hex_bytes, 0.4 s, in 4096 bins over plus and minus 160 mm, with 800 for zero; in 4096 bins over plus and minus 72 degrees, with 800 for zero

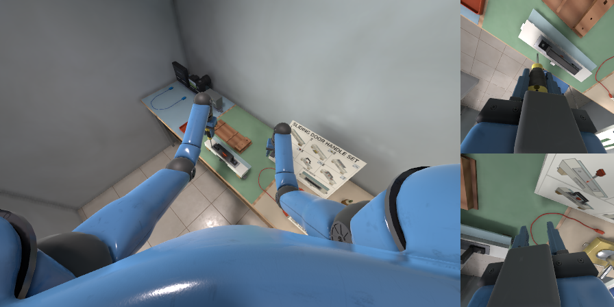R 248 790 470, 0 100 0, 97 0 -23, 40. L -118 676 540, 0 100 1, 94 0 -35, 33. Base. Camera 1684, 0 86 52, 100 0 0

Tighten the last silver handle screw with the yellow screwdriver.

80080080080080080092765EA747F08047F82DAC20800800800
